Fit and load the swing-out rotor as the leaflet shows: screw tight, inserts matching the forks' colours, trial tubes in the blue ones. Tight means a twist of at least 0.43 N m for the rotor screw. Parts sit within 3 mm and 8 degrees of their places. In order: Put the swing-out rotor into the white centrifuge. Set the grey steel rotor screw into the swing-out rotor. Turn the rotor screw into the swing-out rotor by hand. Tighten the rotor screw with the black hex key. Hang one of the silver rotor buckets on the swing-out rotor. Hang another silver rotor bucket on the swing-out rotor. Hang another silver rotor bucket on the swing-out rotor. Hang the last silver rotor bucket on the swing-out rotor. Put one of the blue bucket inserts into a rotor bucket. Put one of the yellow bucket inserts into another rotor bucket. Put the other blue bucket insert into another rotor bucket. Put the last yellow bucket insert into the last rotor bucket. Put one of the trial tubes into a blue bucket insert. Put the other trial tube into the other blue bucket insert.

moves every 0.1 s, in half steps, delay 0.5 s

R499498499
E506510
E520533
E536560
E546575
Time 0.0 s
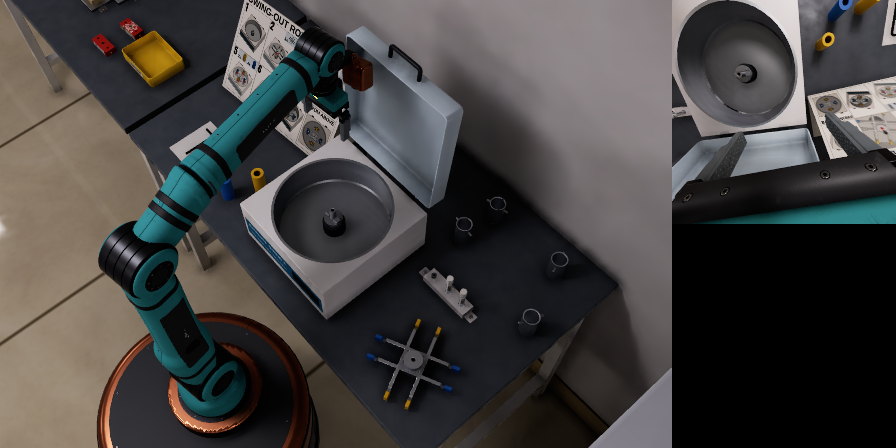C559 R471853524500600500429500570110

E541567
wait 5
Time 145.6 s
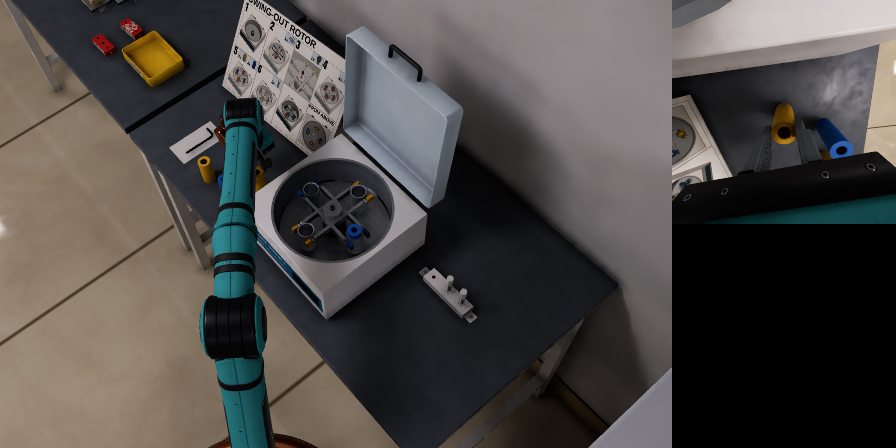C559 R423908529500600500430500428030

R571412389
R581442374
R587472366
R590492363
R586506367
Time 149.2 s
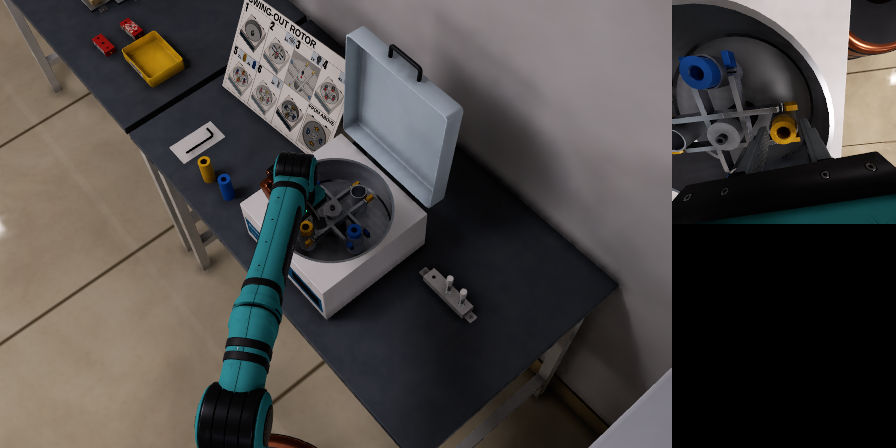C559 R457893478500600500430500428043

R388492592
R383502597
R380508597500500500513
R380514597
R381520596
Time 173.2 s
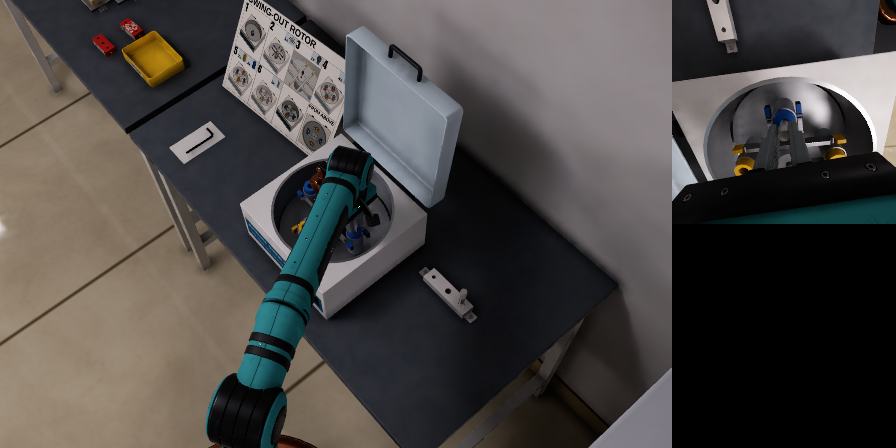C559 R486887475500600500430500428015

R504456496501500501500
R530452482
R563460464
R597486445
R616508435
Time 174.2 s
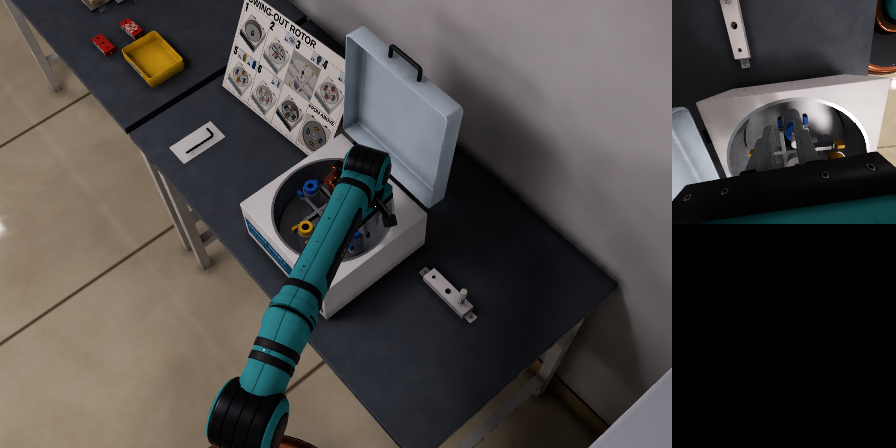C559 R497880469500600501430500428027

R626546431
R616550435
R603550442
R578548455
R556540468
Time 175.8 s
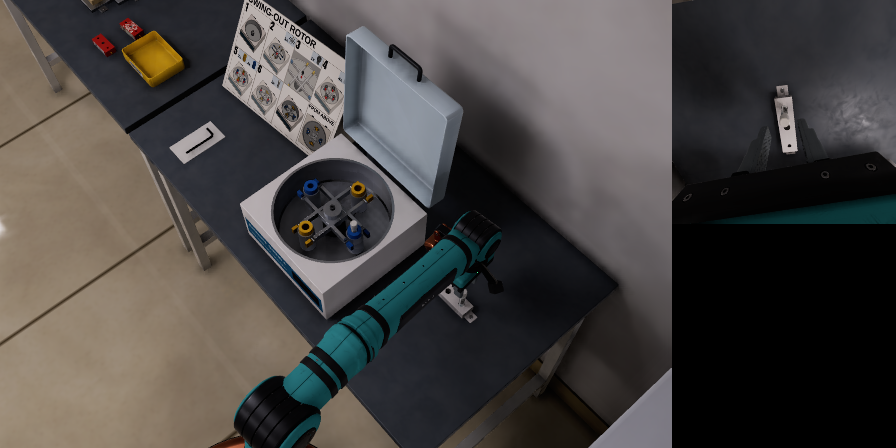C559 R548901442500600500430500428039

hold
hold
R499496499500500500462
hold
hold
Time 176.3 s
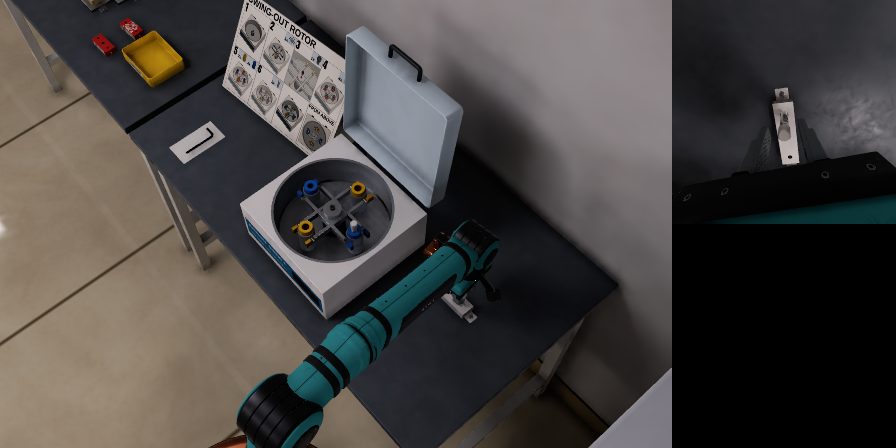C559 R548910442500600500430500428039

hold
hold
hold
hold
hold
R499472499
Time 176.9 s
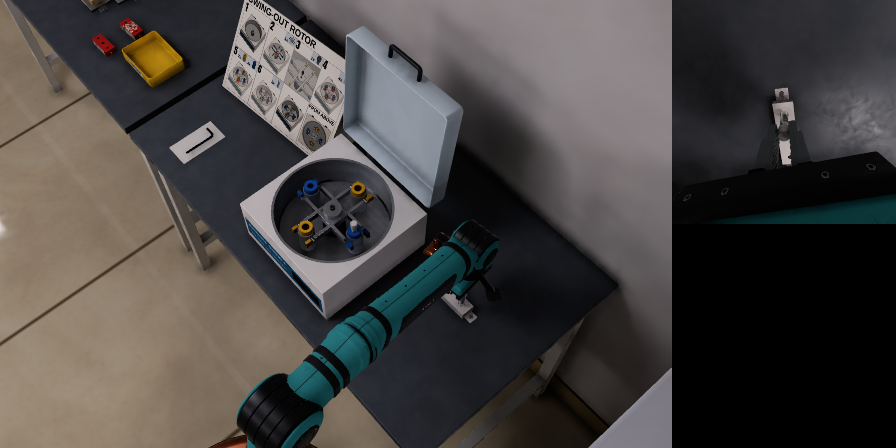C559 R548910442500600500430500428015

R497444500
R489404505
R477380514
R454368530
R433372546
R409388564
R391406575
R378428584
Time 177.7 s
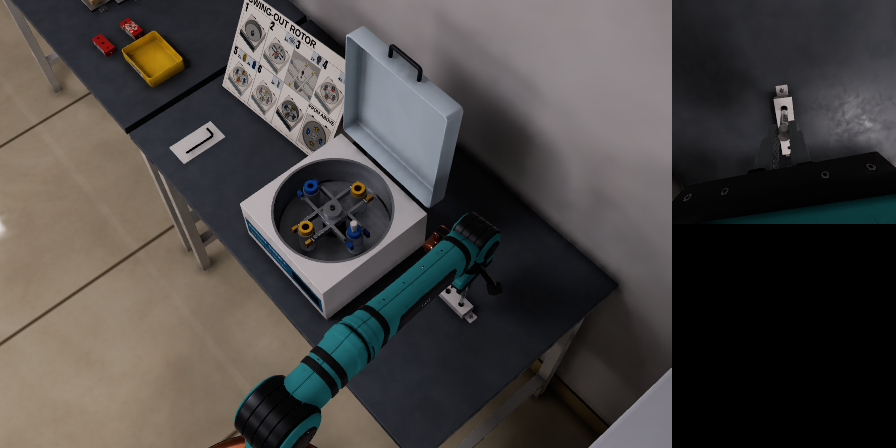C559 R548901443500600500430500428015

R371444589
R369460591
R367468593
R366478594
R364482596
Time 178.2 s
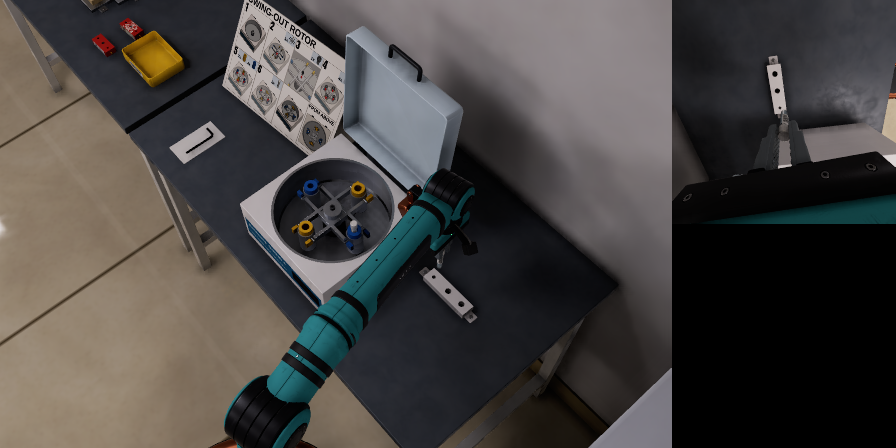C559 R532877454501600500430500428015

R364486596
R364488596
R363492597
R364494596
R369500591
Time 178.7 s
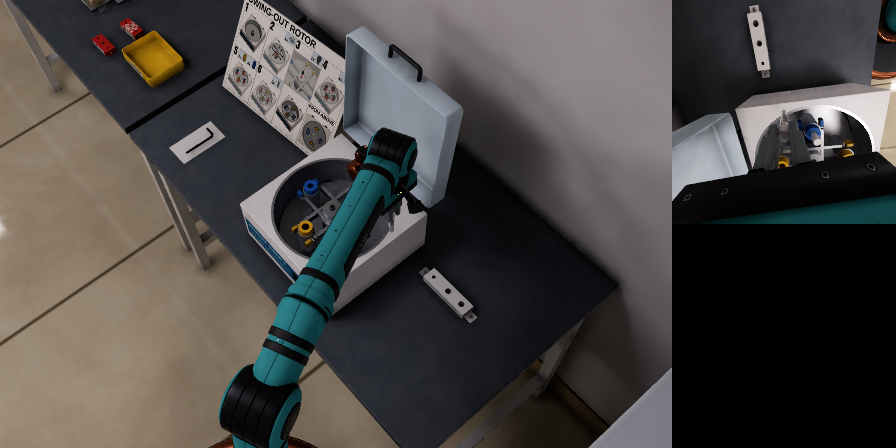C559 R504869474501600499430500428015

R379504584
R401512568
R426516550
R457514528
R480506511
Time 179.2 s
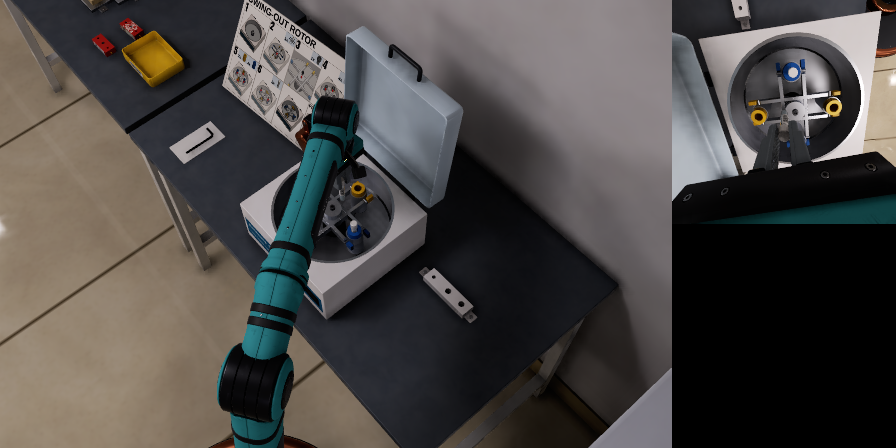C559 R476867494501600499430500428015

hold
hold
hold
hold
R499504499
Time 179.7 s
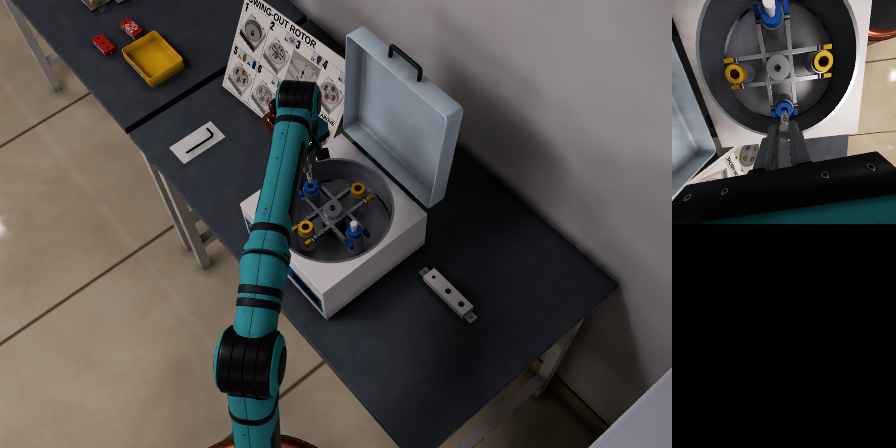C559 R459870506501600500430500428015

R499512499503500500500
R499520499
R499524499
R497534497
R499544499
R499554496
R500556497
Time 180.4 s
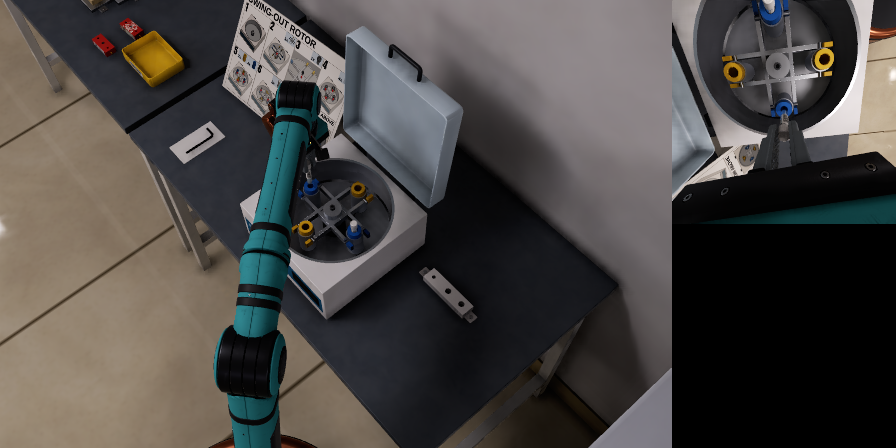C559 R459871507500600500430500428015

R499550496
R497536497
R497518497
hold
R499500499
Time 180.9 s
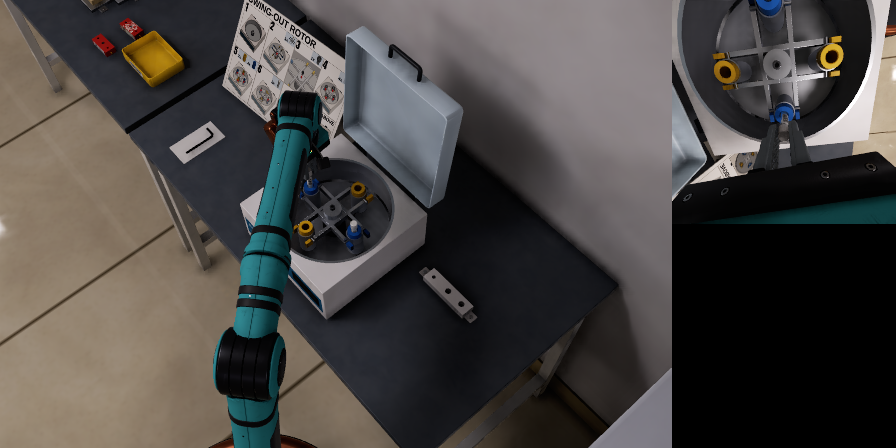C559 R459879507500600501430501428015

hold
hold
R499496499500500500515
R497496497500500500512
hold
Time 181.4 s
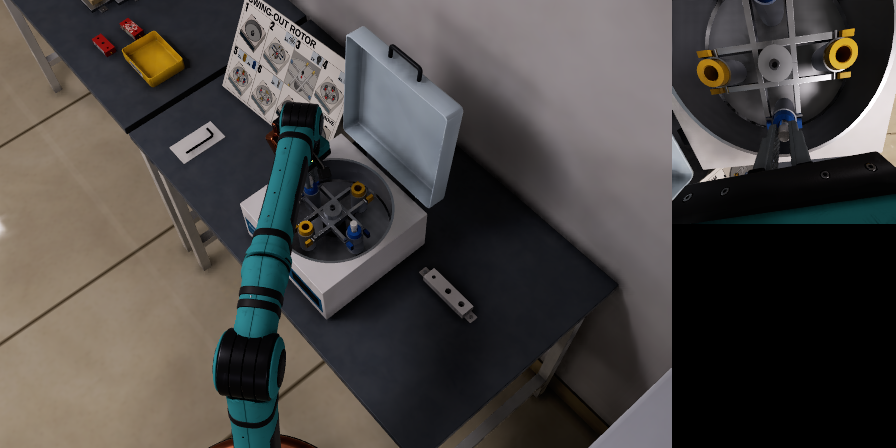C559 R459887507500600501430501428015

hold
R499484499
R499460499
R496430484
R492402460
R485388433
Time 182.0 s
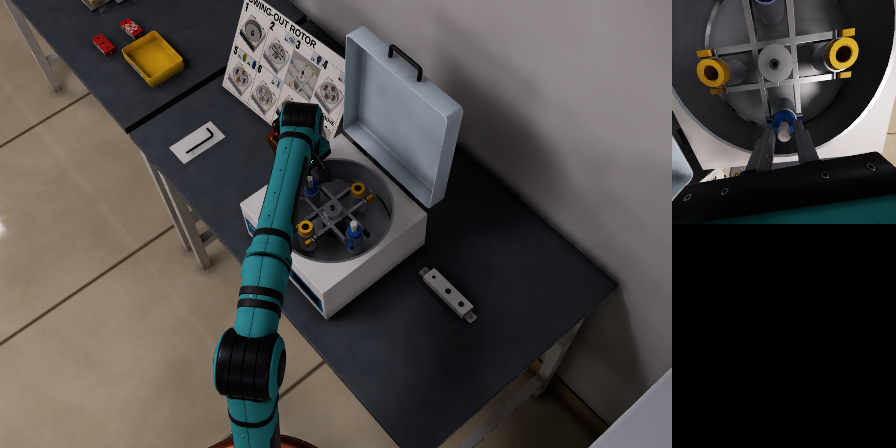C559 R459887507500600501430501428027

R482386412
R482402412497500500540
R486424425497500500540
R489450449497500500540
R493474473500500500528
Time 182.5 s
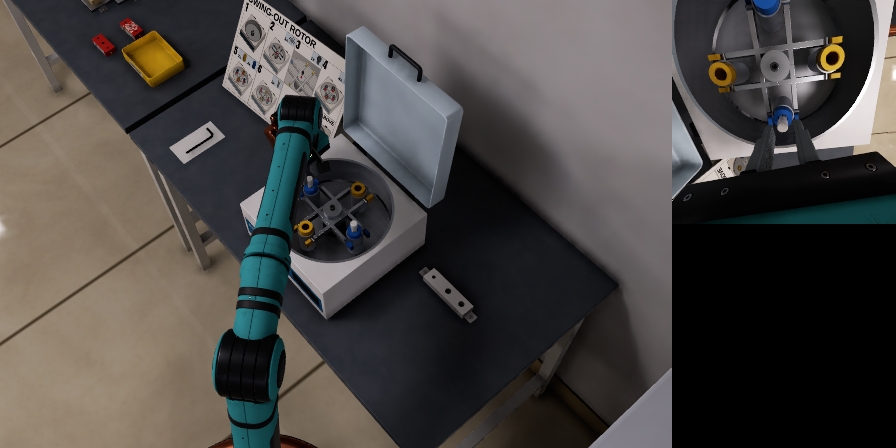C559 R459878505500600501430501428027

hold
hold
hold
hold
hold
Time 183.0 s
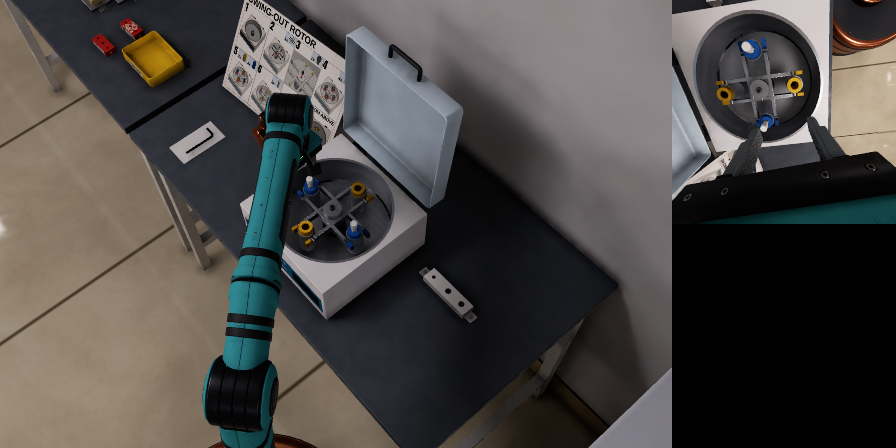C559 R456859489500600500430500428070

hold
hold
hold
hold
hold
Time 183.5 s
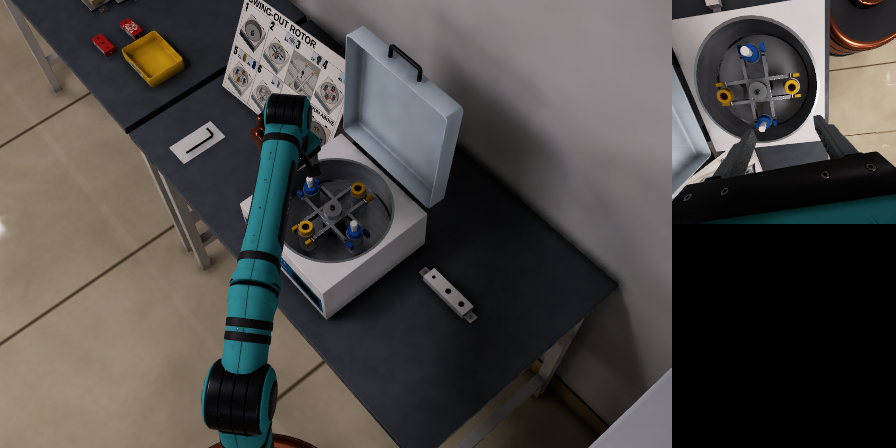C559 R456858488500600500430500428080

hold
hold
hold
hold
hold
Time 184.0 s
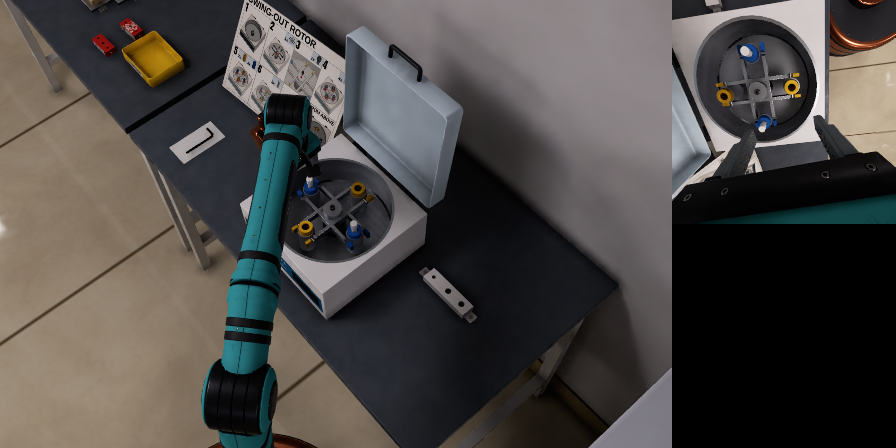C559 R456858488500600500430500428080

done
